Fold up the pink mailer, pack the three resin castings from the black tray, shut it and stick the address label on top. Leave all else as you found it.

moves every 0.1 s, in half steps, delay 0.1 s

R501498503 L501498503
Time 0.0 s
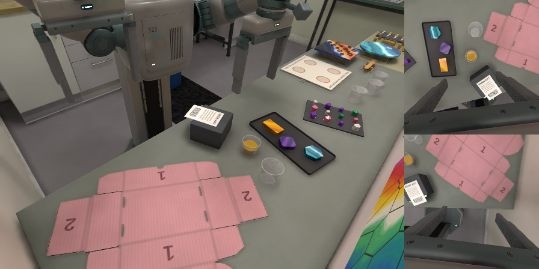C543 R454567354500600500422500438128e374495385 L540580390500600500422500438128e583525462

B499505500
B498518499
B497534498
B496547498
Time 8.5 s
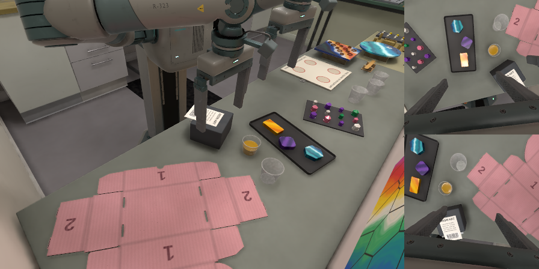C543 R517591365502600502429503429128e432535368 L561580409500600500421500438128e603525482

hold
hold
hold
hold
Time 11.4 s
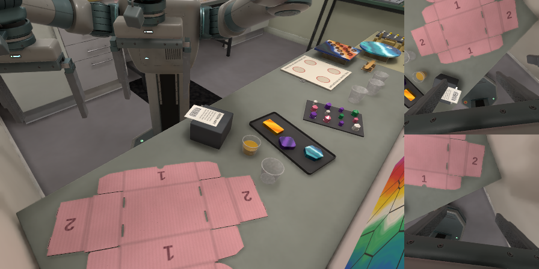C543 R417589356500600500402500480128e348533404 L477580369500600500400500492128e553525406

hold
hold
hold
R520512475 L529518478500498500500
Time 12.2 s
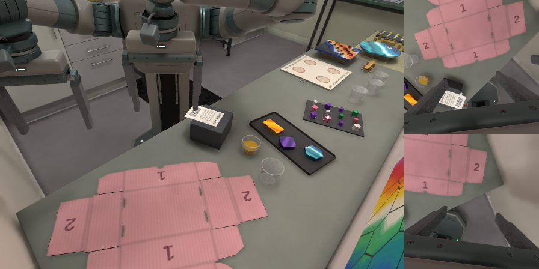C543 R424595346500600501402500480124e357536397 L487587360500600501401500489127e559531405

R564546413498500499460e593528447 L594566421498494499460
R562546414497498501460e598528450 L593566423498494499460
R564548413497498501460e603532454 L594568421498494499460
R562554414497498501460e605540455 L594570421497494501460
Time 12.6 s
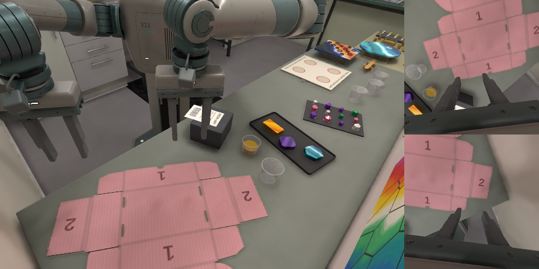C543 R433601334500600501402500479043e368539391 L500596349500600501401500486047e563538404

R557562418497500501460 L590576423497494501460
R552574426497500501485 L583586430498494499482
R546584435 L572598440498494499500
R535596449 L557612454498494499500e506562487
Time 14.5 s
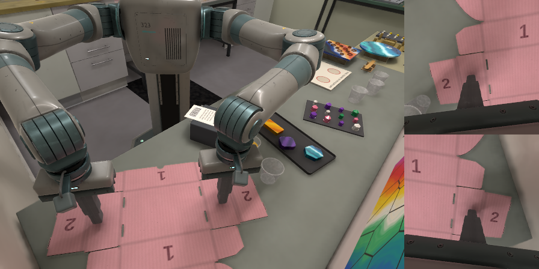C543 R446632314500600500402500479000e393558381 L521632331500600500402500479000e570559401

hold
hold
hold
R503518502 L502518504
R505534503500498500500 L505536503
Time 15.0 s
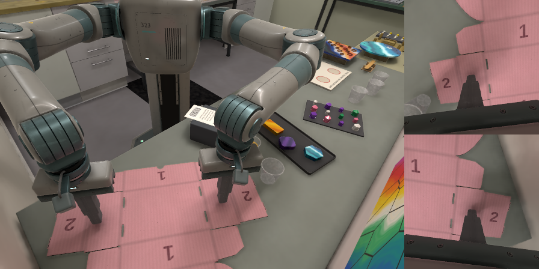C543 R446632314500600500402500479000e392558381 L521631331500600500402500479000e570559401

R506536502 L505538503
L502524501500498500500
hold
hold
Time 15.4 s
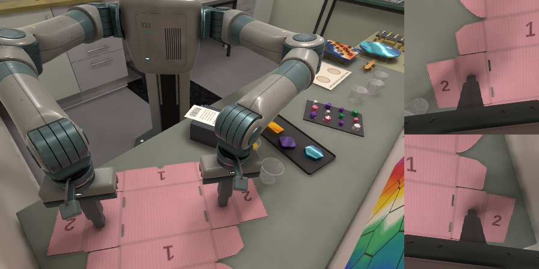C543 R447636314500600500402500478000e393561380 L522636331500600500402500479000e570561401

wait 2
R499502504
R498502511500502500500 L499502504500502500500
R497502522501506498500 L498502506500506500500
R494502542501512498500 L498502513500512500500
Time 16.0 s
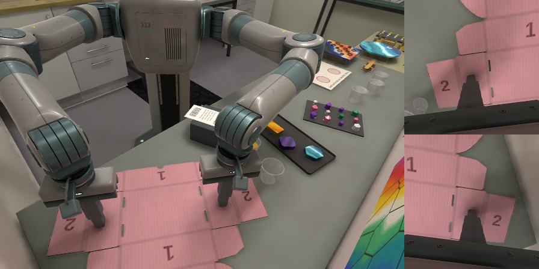C543 R447636314500600500402500479000e393561380 L522636331500600500402500478000e570561401

R489502563501516498500 L498502518500518500500
R486502582500522500500e436482512 L496504524500522500500
R485502598502526501500 L495504525500526500500
R485502608502530501500 L493504529503530499500
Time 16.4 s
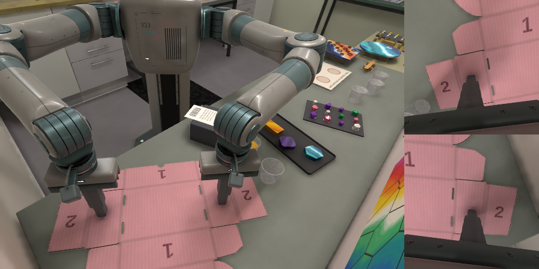C543 R445636323500600499401500487000e385559382 L521636333500600499401500487000e572561402

R486502614503532499500 L490504529503532499500
R489502613503532499500 L487504530503532499500
R488502610503530499500e449484519 L485502529500530500500
R492502601503528499500e457486517 L485504529500528500500
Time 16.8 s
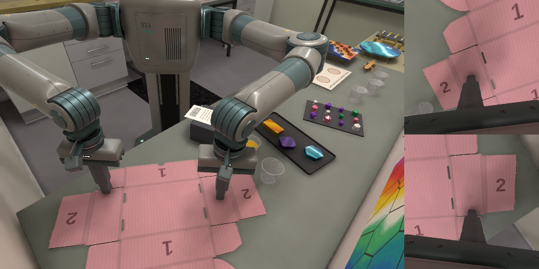C543 R443636339500600499400500504000e373555385 L520636336500600500400500504000e573561403

R494504592503524499500e466484515 L486504524502524501500
R496510570503518499500e477498509 L486510517502520501500
R497510551503514499500e487498505 L488510514502514501500
R496486548e488490507 L498486525
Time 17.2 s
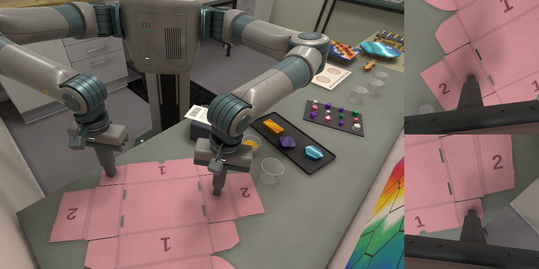C543 R442636351500600498401500516000e367552388 L518636339500600499401500516000e574561403

R496460560 L511460544
R492454579 L531454569
R490458597 L546458586
R489480613 L554480602
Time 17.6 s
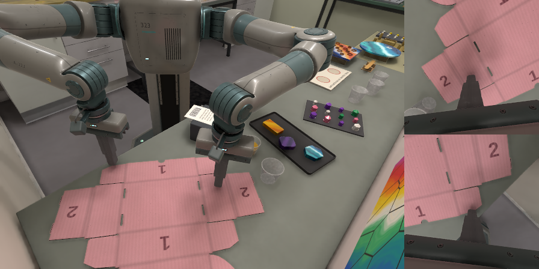C543 R441632361500600500402500519000e364549390 L520632346500600499402500519000e578559406

R487496616 L556496603e581492562
R487512609e474496514 L555512597
R486524596e479502510 L550524584
R489524567 L535524560
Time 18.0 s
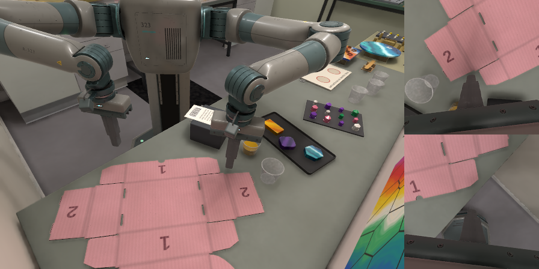C543 R439631378500600499402500519000e358547393 L529631361500600499402500519000e592557416

L521516533
hold
R498502506
hold
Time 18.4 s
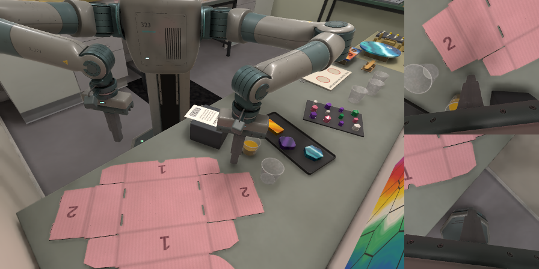C543 R438634384500600500402500519000e356547394 L532634366500600500402500519000e597558421

hold
R491492467500490500500 L493494500500492500500
R483486433500480500500 L487488498500482500500
R475482401500472500500 L481486497500472500500
R470484391500468500500 L478486497500468500500
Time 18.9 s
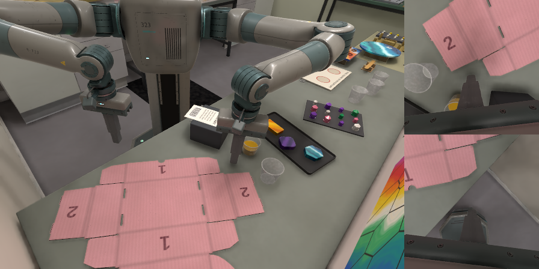C543 R438634381500600500401500515000e356548394 L532634366500600500401500516000e597558421

R471490386499466502500e504514493 L475492498500466500500
R472496385497466501500e515516488 L475496498500466500500
R476504385497466501500e523518484 L475502498500466500500
R477512391497468501500 L475508498500468500500
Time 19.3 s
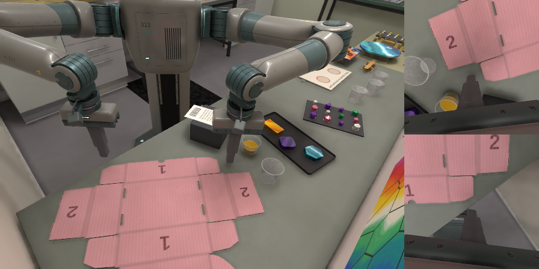C543 R433632363500600501400500498000e355550394 L528632366500600500400500498000e595557419

R486524421497476501500 L479520498500476500500
R496532456 L482530498
R503530485 L487528501
hold
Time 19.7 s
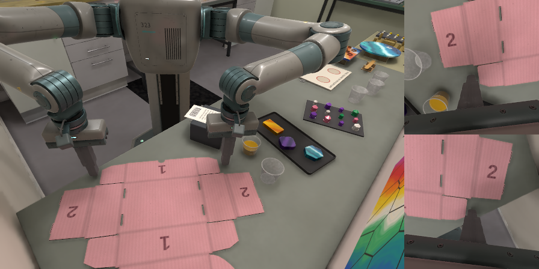C543 R431635349500600501401500484000e358553391 L525635365500600500401500484000e592558416

hold
R501500503500500500500 L499502502
hold
hold
R512500501 L487502498
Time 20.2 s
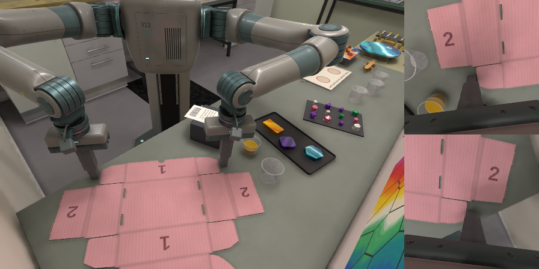C543 R431637348500600500401500483000e359555391 L524637365500600500401500483000e592559416

R519498501 L478500497
R519498511500504500500 L482498498500504500500
R512496525500508500500 L494496501500506500500
R513494549499512497500 L504496505499514502500
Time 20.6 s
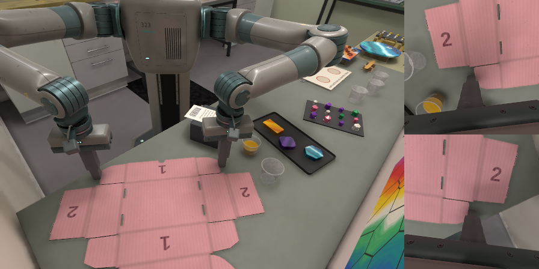C543 R433637349499600500401499484000e360555390 L523637364501600500401501483000e590559415

R517494574499518497500e487488508 L510496509499520502500
R524494593499524497500e486484510 L515496513498526503500
R528496606499528497500e493484507 L518496512499530504500
R531496612501530496500e496484507 L517496511499532504500
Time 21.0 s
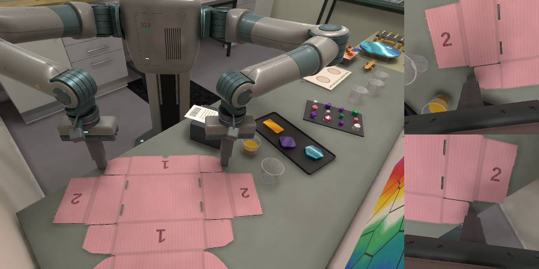C543 R434637359499600499400499494000e358553391 L525637366501600500400501493000e592559416

R532498613501532496500 L515496510501532503500
R532496606501530496500 L510496509501532503500
R533496594501528496500 L509496508501528503500
R528496577502522497500 L504498508501524503500
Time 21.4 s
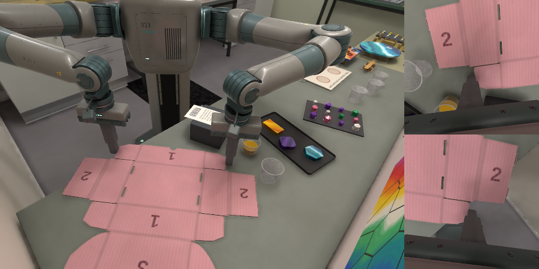C543 R438637376499600499401499510000e358550392 L529637367501600500400501510000e595560418

R523496556502516497500 L500498507501518503500
R515496534
hold
hold
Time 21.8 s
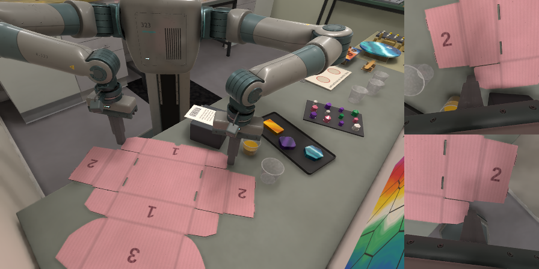C543 R441637384498600500402498519000e360549392 L530637367501600500402501519000e596560419

hold
hold
R508486498 L489486502
R509474497 L487474501
R515456496 L480456501
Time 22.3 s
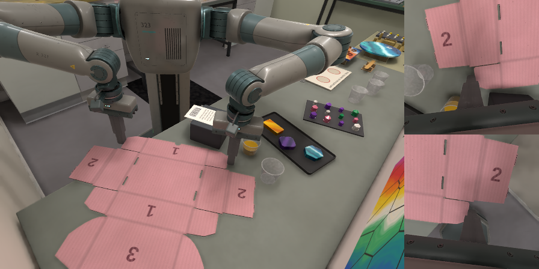C543 R441637385498600500402498519000e360549392 L530637367501600500402501519000e596560419

R522444496 L473444504e487470494
R534438492 L461438508e481466489
R536444493 L460444509e481468489
R496486499 L500486500e504494505
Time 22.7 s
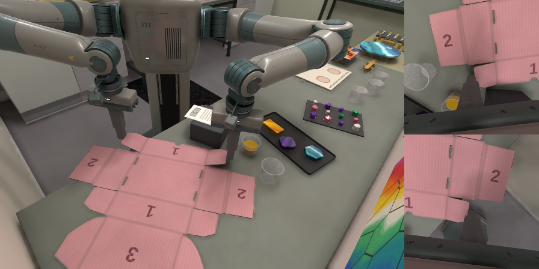C543 R442629384498600501402498519000e361545392 L528629367501600500402501519000e595556419

R453534509 L544536491
R453572509 L544574491
R485574504498500496500e484546494 L513576499499500504500
R520528499496500488500e495520497 L478528507501500513500
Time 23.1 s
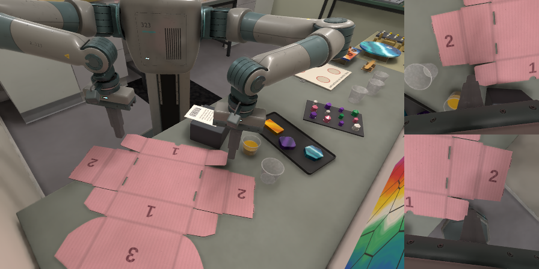C543 R439631384500600501402500519000e357546394 L531631367500600501402500519000e596557420

R537474496494500477500 L464474510503500524500
R549436492492500468500 L452434511505500532500
R563424489493500464500 L437426515505500535500
R579438486494500469500 L420440519506500531500
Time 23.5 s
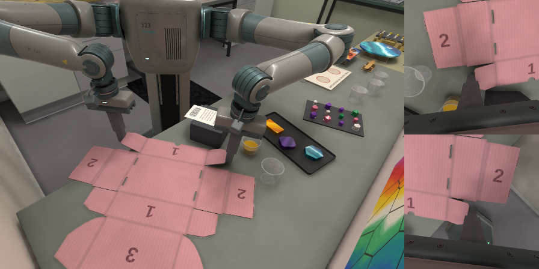C543 R443632384509600498402509519000e354548395 L527632367491600502402491519000e598560421

R592458485496500478500 L409460521504500522500
R599490482497500486500 L402490521503500514500e465500467
R598526484 L401524522e456508458
R588574484 L411572522e455532455
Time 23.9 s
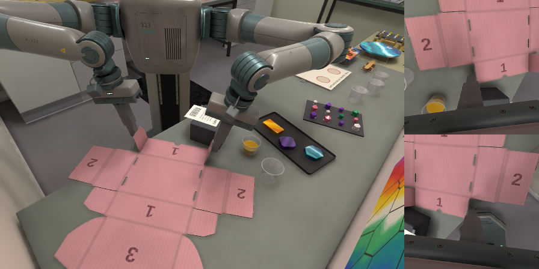C543 R456625381522597496404522519000e358547393 L514625370478597504404477519000e596559420

R571598488 L428596517e457544459
R531532494501500503500e541514482 L468534508499500497500
R489440498500500507500e506460509 L506440494497500493500
R456382494501500510500e477426528 L536382479497500491500
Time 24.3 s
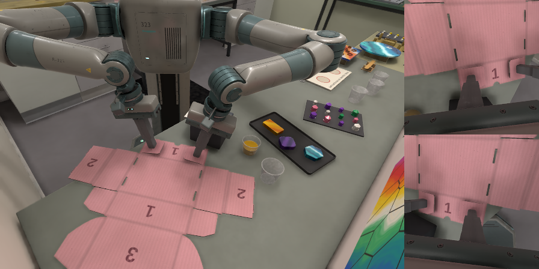C543 R467635379522597496404523519000e369553387 L503635372477597505404477518000e590563414

R428372488501500513500 L557370461496500488500
R401408475503500514500 L575406439497500486500
R383450460503500514500 L587448417498500484500
R369486451504500515500 L601488404497500483500
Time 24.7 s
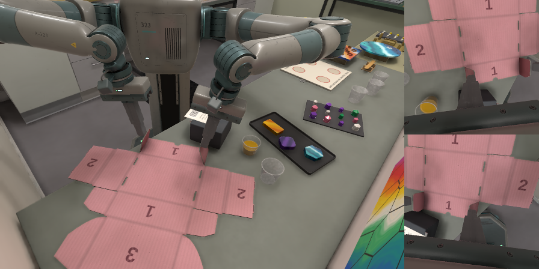C543 R457617376516599496403516519000e361542393 L512617366483599503403483519000e590552416

R363508453504500515500e423514535 L608508404497500483500
R360522461504500515500e425518536 L614524410496500485500
R359532470502500516500 L616532417496500485500
R359540473502500516500 L618540421496500485500
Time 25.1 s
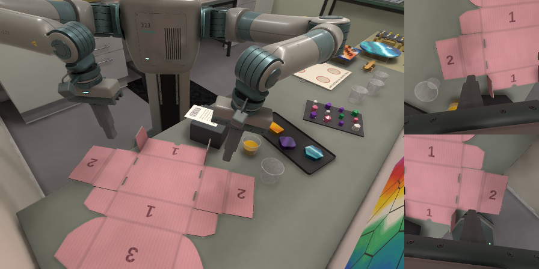C543 R439618369509600499402510519000e352544397 L526617352490599502402490519000e589553415

R363550475502500516500 L615550426497500483500
R386574479503500517500 L597574438495500482500
R416592485502500516500e478544504 L573594453494500484500e486540481
R451578494e496532495 L544582474496500488500
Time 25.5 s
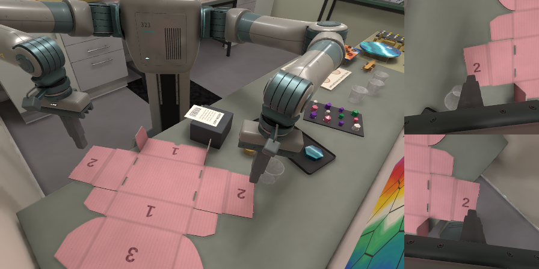C543 R418625365502600500402502519000e341549403 L543625340498600501402498519000e588557413

R477548499500500507500
hold
R496504502
hold
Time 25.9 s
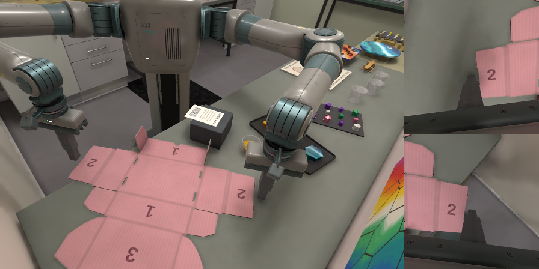C543 R411635364497600501402497519000e340553403 L549635337503600500402503519000e588561412

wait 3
R502498501
hold
hold
R507506500 L492506502
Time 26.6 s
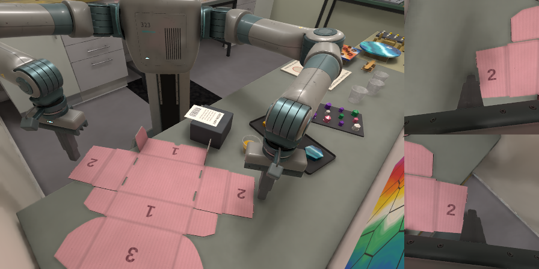C543 R411635364497600500402496519000e340553403 L549635337503600500402503519000e588561412

R513512499 L483512500
R521516497 L473516504
R525512495 L471512504
R519490496 L478490504
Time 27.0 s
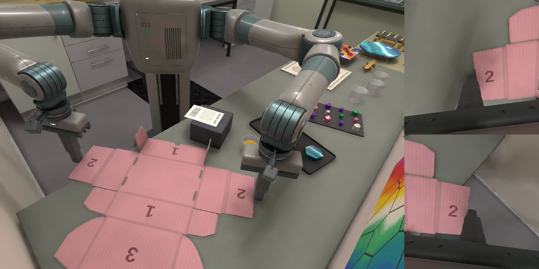C543 R413637363497600501402496519000e341553402 L547637337503600500402504519000e587562411

R514466497 L482470505
R519440496 L477446506501502503500
R529424496 L467426509
R548422494 L447424515
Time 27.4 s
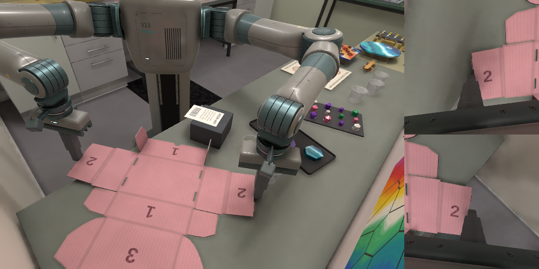C543 R415633362495600501402495519000e343552401 L545632337505600499402505519000e586560411

R559428491 L439430515
R537442496499500497500e531468490 L459442511
R505454496 L488456499
R476462472 L506466466
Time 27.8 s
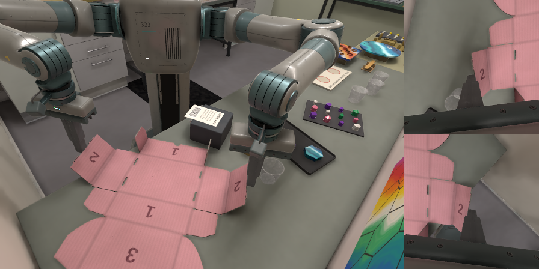C543 R421622361495600501402495519000e348546399 L539622338504600499402504519000e583554410

R469466438499500497500 L503466432
R489476408498500496500 L472476413501500503500
R517488396 L441490412501500503500
R541498393499500497500e581510451 L418500418
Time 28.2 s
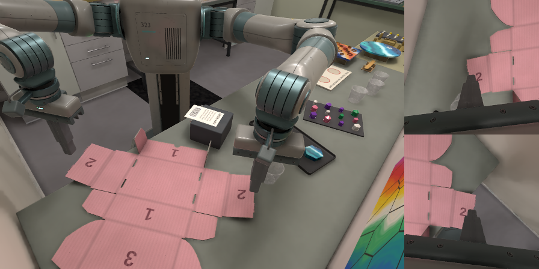C543 R418617352497600501402497519000e348545399 L538617329503600500402503519000e577553406

R554506399499500497500e593512447 L409508427498500503500
R553528415 L416528441
R542558437497500498500 L434558458
R526588462497500498500 L459588475499500502500
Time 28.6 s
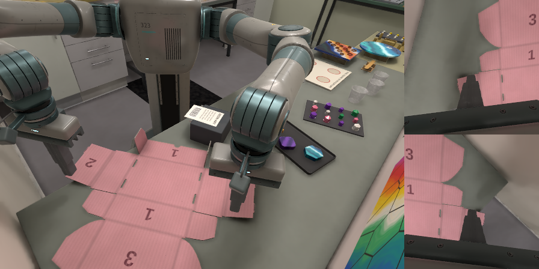C543 R425620337499600501402498519000e360546392 L525620317501600500402501519000e558555397

R514602483 L481600489
R505580496 L494580498
R503548502 L501546503499500502500
R502516504498500499500
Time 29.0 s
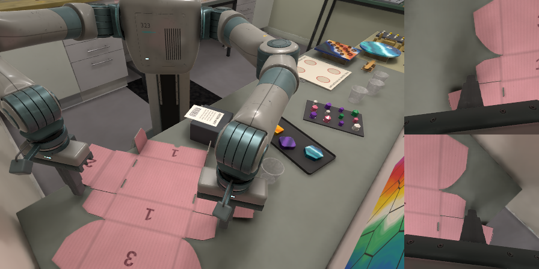C543 R428634333499600501402499520000e364555389 L521634315500600500402500519000e553563394

hold
R501498503
hold
hold
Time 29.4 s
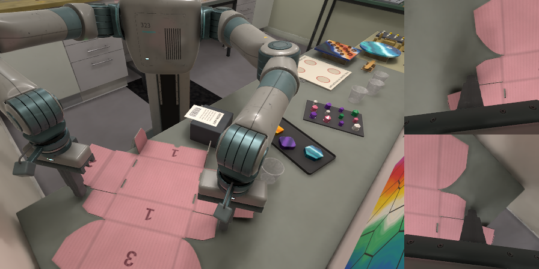C543 R428635333500600500402500519000e364556388 L521635315500600500402500519000e554565394

hold
R503508495e513502495 L496508495
R508516488 L491516489
R519518486 L480520494
R527512489 L474512502
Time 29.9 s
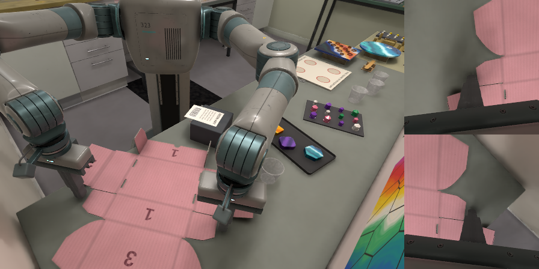C543 R428636332500600500402500519000e365556388 L521636314500600500402500520000e552566394

R522492496 L478490507
R514474500 L484474506
R517454500 L479456505
R524438500 L473438508
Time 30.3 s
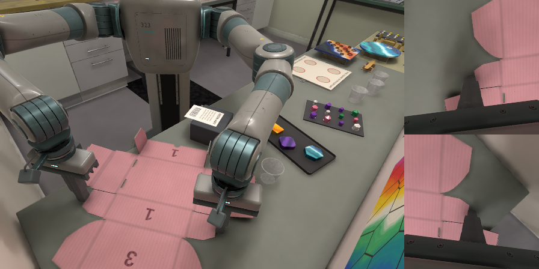C543 R430637331498600501402498520000e368556387 L520636313501600500402501519000e550566393

R538432497 L461434512
R538440497 L458442513
R499484504 L499486504
R455534513e455520513 L545538494
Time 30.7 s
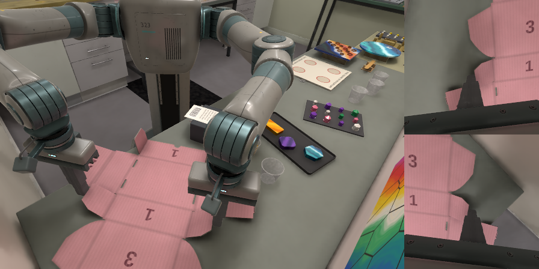C543 R433627330499600500402498520000e371552387 L516627314501600499402501519000e548560393

R453572512499500497500e458534508 L545576494501502503500
R485576504498500496500e485540497 L514578500501502503500
R522528500496500488500e495526497 L480526508501502513500
R538474497496500478500e488508504 L463472511504500522500
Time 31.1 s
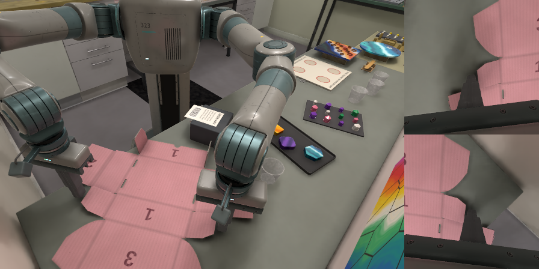C543 R429634331500600500402500520000e366555388 L520634313500600500402500520000e550565393

R549434492492500468500 L452434514505500532500
R563424489493500464500 L436426517507500536500
R579438486494500469500 L419440520506500531500
R592458482496500478500 L409460521506500523500e470490494
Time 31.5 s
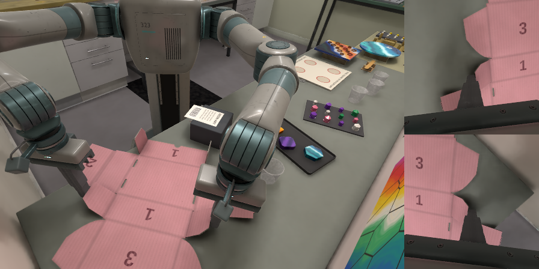C543 R435629330513599497403514520000e363555389 L514629314487599502403486520000e551564394

R599490482497500486500 L402490523
R599526482 L405524523
R588574484e576542469 L413574521
R571598488 L430598518
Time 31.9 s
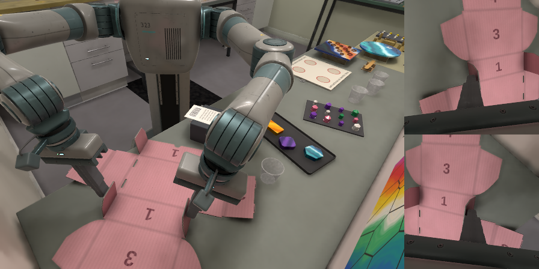C543 R449626327523597496405524519000e370557386 L500625317477597504405477519000e548563393

R532530495 L467532509
R497436505497500501500 L505438503499498502500
R477374513492500504500e482430517 L521388502499490502500
R466360525488502511500e474414524 L532380502500480500500
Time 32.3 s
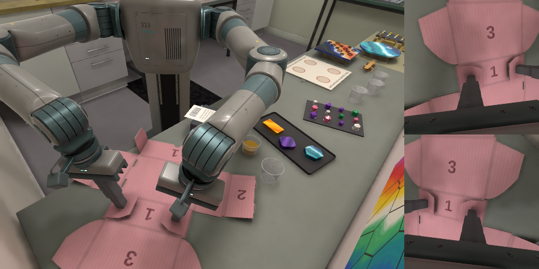C543 R457633326523597496405523519000e376560384 L492633319477597505405476519000e546567392

R476390556484502516500e472416527 L533398512501474498500
R491430585483502518500e475428527 L535418519501470498500
R504466609482502519500 L541438532502468497500
R512488622481504518500 L545454547502468497500
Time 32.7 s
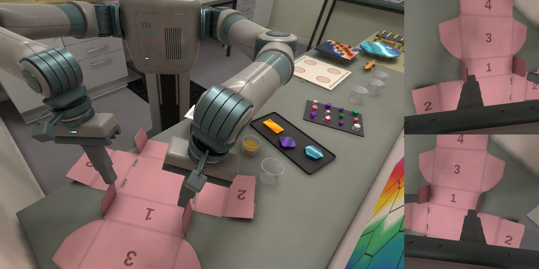C543 R453614332517598488404519519000e371547388 L497616319477597502403477508000e551557394

R517498629482504519500 L549466560502468497500
R520502632482504519540e519450511 L550472565499468497540
R520504632482502519500e536448507 L550476570501466498540
R520506632482502519500e550446505 L548478568501466498540
